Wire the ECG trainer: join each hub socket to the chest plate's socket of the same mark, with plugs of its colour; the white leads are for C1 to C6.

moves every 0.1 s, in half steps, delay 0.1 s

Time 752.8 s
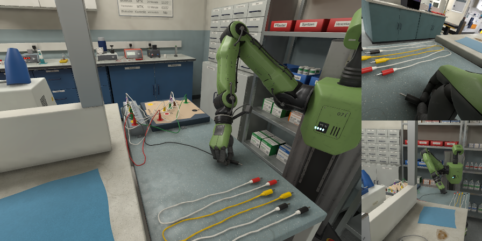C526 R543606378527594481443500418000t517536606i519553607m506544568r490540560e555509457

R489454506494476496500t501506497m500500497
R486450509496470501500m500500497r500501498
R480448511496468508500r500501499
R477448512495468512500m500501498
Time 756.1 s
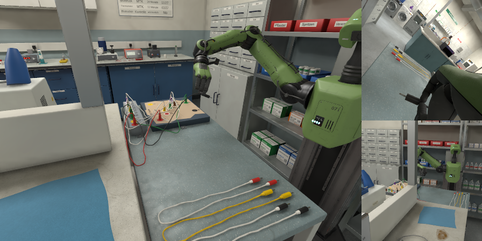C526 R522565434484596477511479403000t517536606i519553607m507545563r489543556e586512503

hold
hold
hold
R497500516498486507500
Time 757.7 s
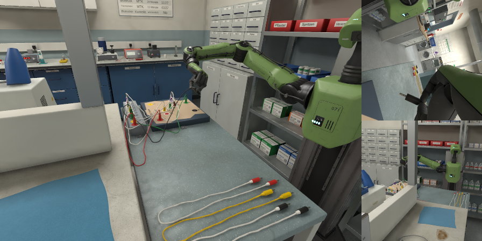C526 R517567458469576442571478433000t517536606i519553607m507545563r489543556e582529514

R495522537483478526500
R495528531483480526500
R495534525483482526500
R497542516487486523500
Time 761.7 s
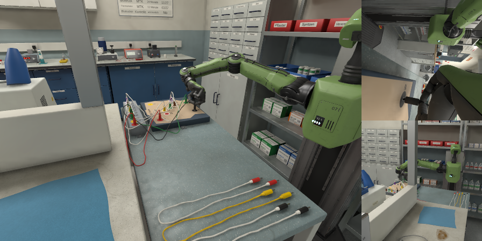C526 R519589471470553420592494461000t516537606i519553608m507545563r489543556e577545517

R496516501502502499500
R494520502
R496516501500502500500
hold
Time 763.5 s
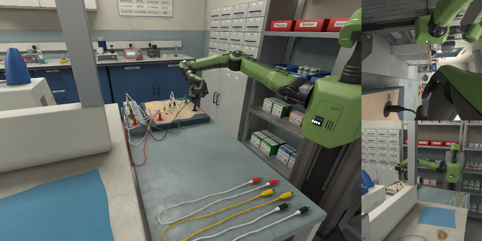C526 R521580473478564427588481457006t517532606i518562608m507543574r490540566e578541516

R505472456522516476500
R503478453522518478500
R503482453520518479500
R503488453521520481500
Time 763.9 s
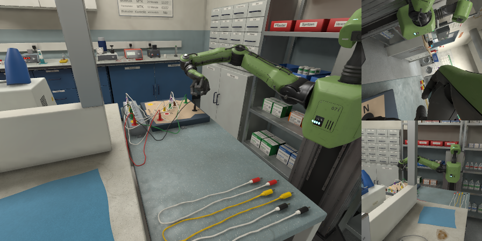C526 R522575464483579441578474444006t517532606i518562608m507543574r490540566e578533513

R503490451522522482500
R503490451520524483500
R503492451520526483500
R501494451518526486500
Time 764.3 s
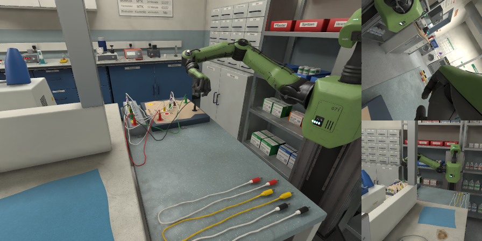C526 R523573455486589456564474428006t517532606i518562608m507543574r490540566e579526509

R501496451517526488500
R502498468512518492500
hold
R500500500
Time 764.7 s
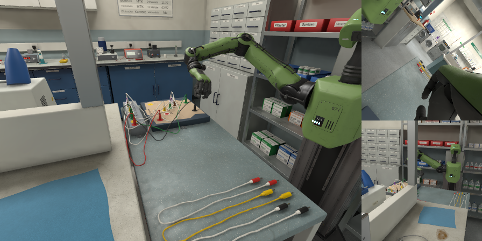C526 R524573447488594469551479416006t517532606i518562608m507543574r490540566e580520505

hold
hold
B501500506
B503500517
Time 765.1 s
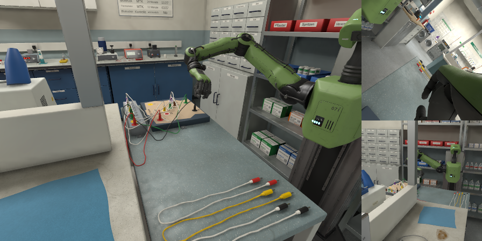C526 R523573447487594468551478416006t517532606i518562608m507543574r490540566e580520505

B505500533
R499502496 B507500547
B508500559
R501500496 B509501568
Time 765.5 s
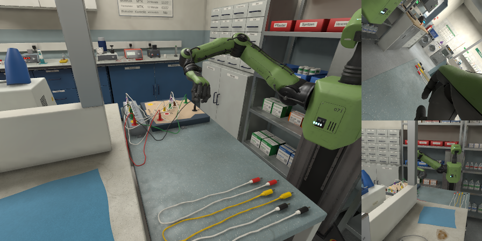C526 R520573431491594467559478422006t517532606i518562608m507543574r490540566e572520497

B510501574
B511501576
B511501575
B511501572
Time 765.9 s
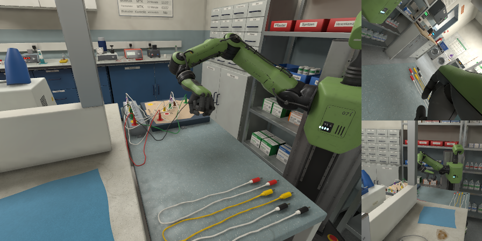C526 R519573397498594466574479437006t517532606i518562608m507543574r490540566e556520473

B510501565
B508500555
B506500544
B504500529
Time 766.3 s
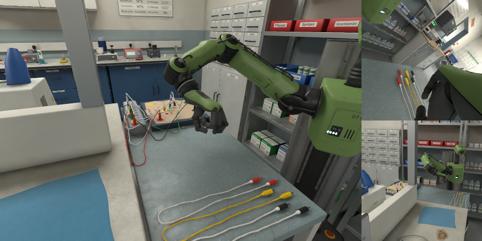C526 R523573368504594466585479451006t517532606i518562608m507543574r490540566e545520448

B503500515
R499498503
hold
hold
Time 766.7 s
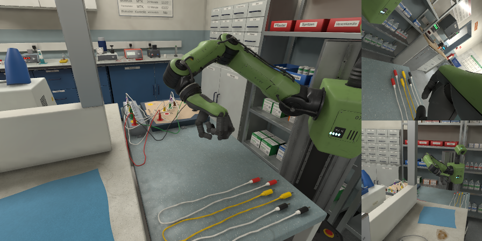C526 R525573362506594466586479455006t517532606i518562608m507543574r490540566e543520441

R500500500
hold
hold
R516508493511510494500
R533518485521518487500
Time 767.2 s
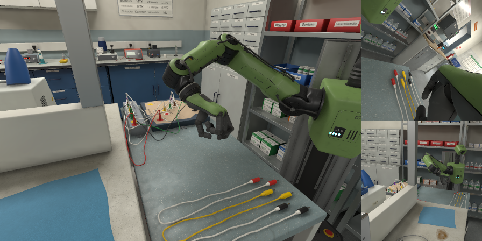C526 R525573362506594466586478455006t517532606i518562608m507543574r490540566e543520441

R542524480525522486500
R540526481525524486500
R538526481525524488500
R539528483525526488500
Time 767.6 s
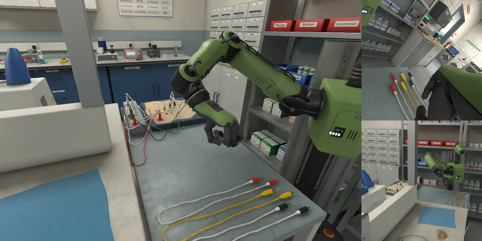C526 R532578359511598481576479439006t517532606i518562608m507543574r490540566e544517438

R538528481523526488500
R537530484522526489500
R535532484522528491500
R533534485522528491500
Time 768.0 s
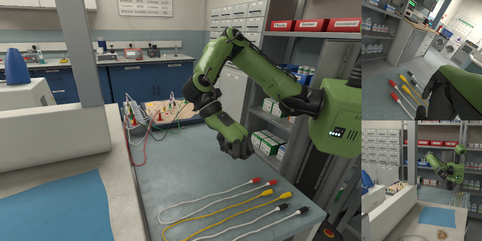C526 R540584356517598496562486423006t517532606i518562608m507543574r490540566e545515435

R531538486522528491500
R527540487520528491500
R522544491515524493500
R515544493510516497500
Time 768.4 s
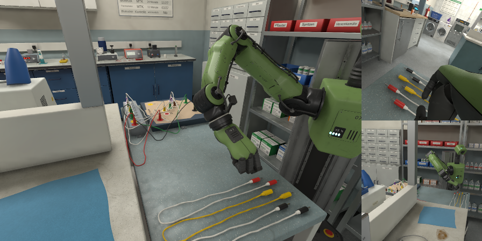C526 R547592354524597508544496410006t517532606i518562608m507543574r490540566e546513429

R508530498506508498500
hold
hold
hold
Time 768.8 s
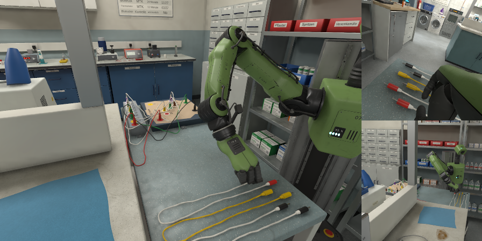C526 R549598353527596510536500407006t517532606i518562608m507543574r490540566e545514427

R509514503
R518528505499498498500
R519534506
R514530504
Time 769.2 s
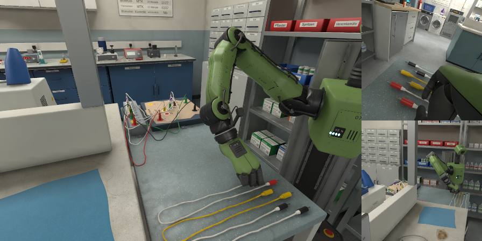C526 R552602354527596510537499407006t517532606i518562608m507543574r490540566e545515427

R507526502500502500500
R504520501
R502512499
R500504500501500502500e501500496
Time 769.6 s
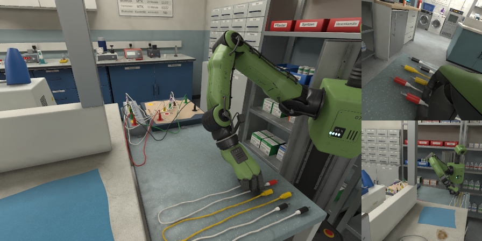C526 R553606354527596510536499407006t517532606i518562608m507543574r490540566e543517426

hold
hold
hold
hold
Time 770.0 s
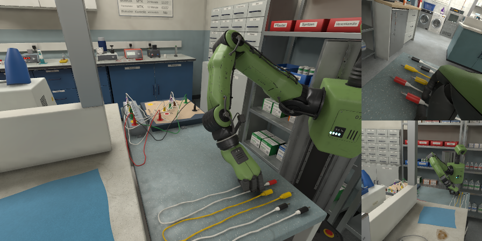C526 R553607354527596510536500407005t517532606i518562608m507543574r490540566e543517426

hold
Rt500505500i500495500
hold
Ri501495500
Ri501495500
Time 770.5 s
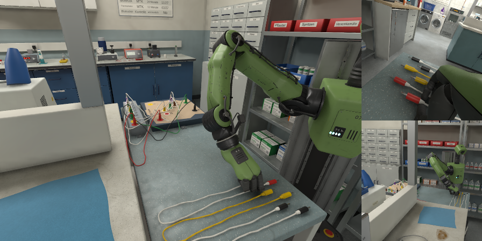C526 R553607354527596510536500407001t518535606i518559608m507543574r490540566e543517426

hold
Rt500499500i499500500
Rt500502498i500495498m500500499r500500499
Rt501508496i502491495m500500497r500500497
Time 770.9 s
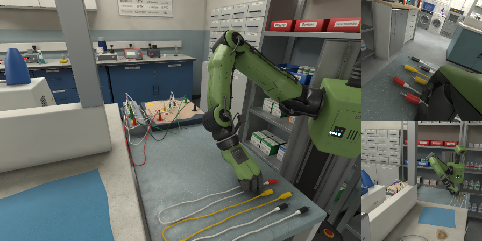C526 R553607354527596510536500407000t518537606i519556608m507543574r490540566e543517426

Rt502512493i503487492
Rt501511494i502490494m500500497r500500497
Rt501506497i501494497m500500497r500500497
Rt501505498i501496498m500500497
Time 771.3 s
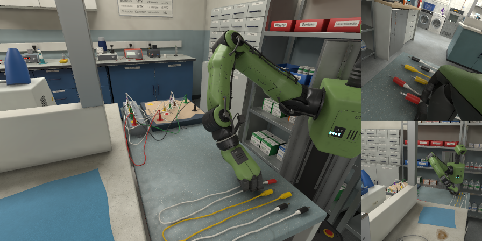C526 R553607354527596510536500407000t518537605i519553606m507544571r490540563e543517426

R497490499m500500497r500500497
R495470497501498497500t501507497i501494497m500500497
R484446495498498501500t501505498i501495498m500500497r500501497e514482510
R467428490493498504500m500500497
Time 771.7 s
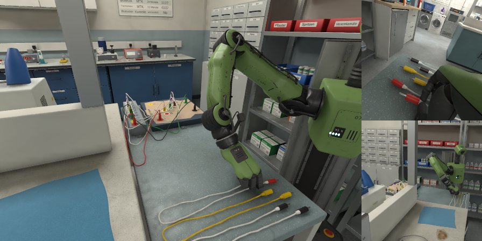C526 R552604354527596511537500407000t518537606i520553607m507544567r490540559e544517426

R449420485490500509500t501506497r500501498
R436424483487504513500t501507497i500494497m500501498r500501499
R423422477485506518500t501506497r500501499
R419426476484508522500m500501499r500501499
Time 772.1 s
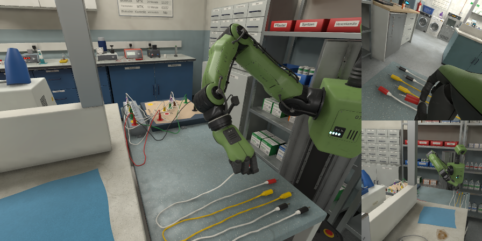C526 R542589351522598504537496407000t518537606i520553607m507544564r490542557e547512429

R416430475485510524500
R414434474485512526500
R416440475486512528500
R423448477488512527500
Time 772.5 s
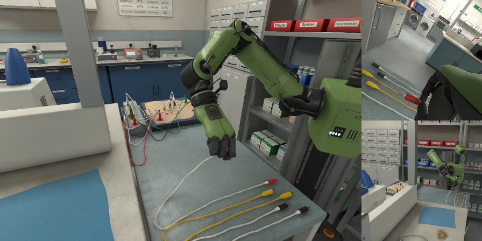C526 R524574346505600492531491405000t518537606i520553607m507545563r490543556e549509429

R444462483492510520500t501508496i501493496
R474480490t501506497i501494497
hold
R499500498501500502500i500494497
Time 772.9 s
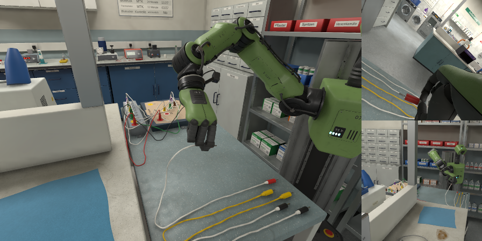C526 R512566342490599486526489404000t518537606i520553607m507545563r490543556e551507427

hold
hold
B500500495
B500500483
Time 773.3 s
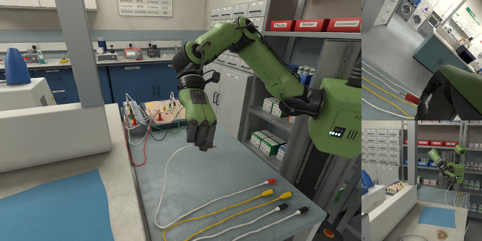C526 R511566342490599487526490404000t518537606i519553607m507545563r490543556e551507426

B500500466
R499500504 B500500451
B500500439
R499500503 B500500432
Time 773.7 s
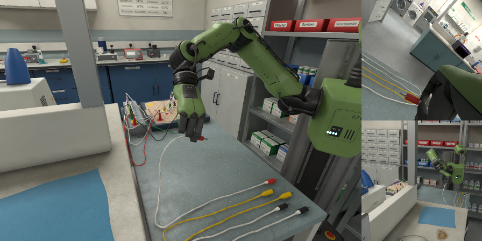C526 R505566355489599488518490402000t518537606i519553607m507545563r490543556e552507436

B500500428
B500500427
B500500431
B500500438
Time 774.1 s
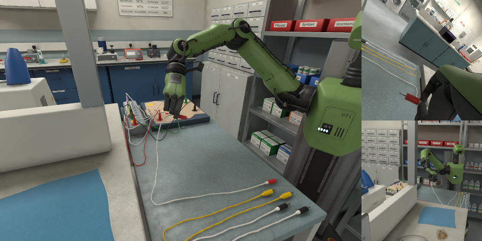C526 R496566388486599490498490401000t518537606i519553607m507545563r490543556e558507457

B500500450
B500500464
B500500480
R501500497
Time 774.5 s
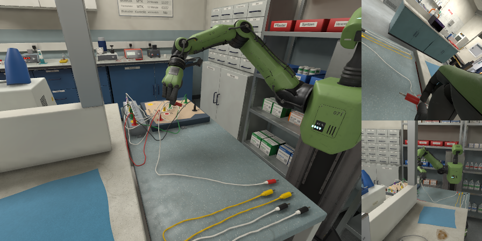C526 R493566413485599492482490402000t518537606i519553607m507545563r490543556e565507472

R503500495
hold
R500498500
hold
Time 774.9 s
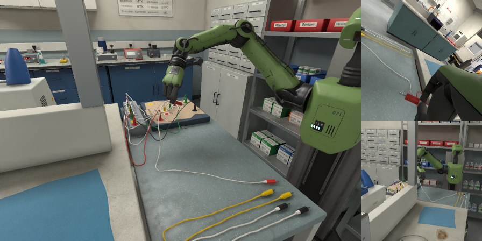C526 R493566415485599493481490402000t518537606i519553607m507545563r490543556e566507473

hold
hold
R471496520497502509500
R440494543492504521500
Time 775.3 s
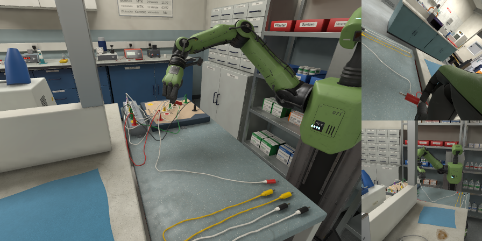C526 R493565415484598492481490402000t518537606i519553607m507545563r490543556e566507473

R421496560493506530500
R416496565495508535500
R417496561500510538500
R422496557502512537500t501508496i501493496
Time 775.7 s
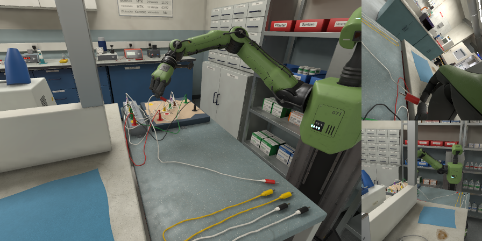C526 R475564428463592489480480404000t518537606i519553607m507545563r490543556e563513479

R426498551505516536500t501509495i502492495
R431500548507516535500t501508496i501493496
R436502544509518535500t501507497i501494497
R442502542511520534500
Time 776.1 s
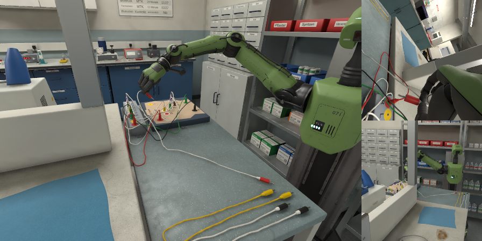C526 R459564439440580498476479405000t517537606i519553607m507545563r490543556e561518483

R445502539512520532500
R447504536516522529500
R447510536519524527500t501508496i500493496
R447512536521524525500
